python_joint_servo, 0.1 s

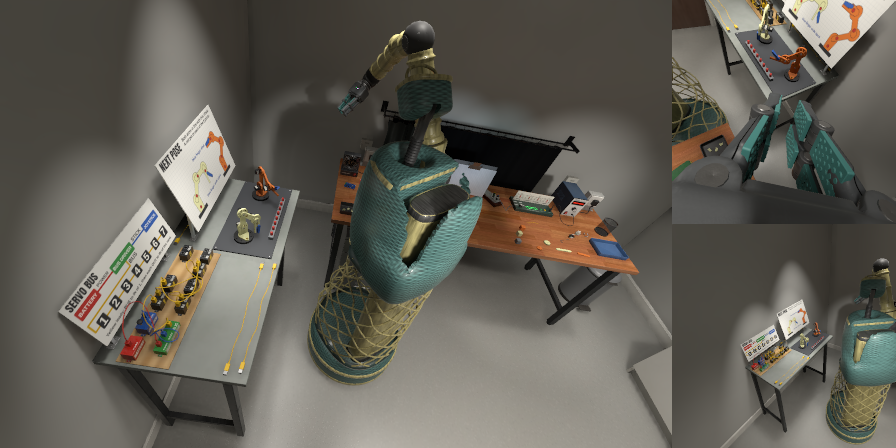R joints 156 -9 -19 111 59 -85 40, 643 -146 405, -9 76 -64, 99 12 0, 18. Torso joints 706. Base. Camera -564 865 1140, 52 -49 -70, -56 -82 15
arm.servo_j([2.728, -0.150, -0.324, 1.936, 1.038, -1.489, 0.693])
arm.gripper.move(0.018)
torso.move(0.706)
base.move(0.000, 0.000, 0.000)

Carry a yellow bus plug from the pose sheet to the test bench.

arm.servo_j([2.729, -0.150, -0.324, 1.938, 1.039, -1.488, 0.693])
base.move(0.000, 0.000, 0.125)
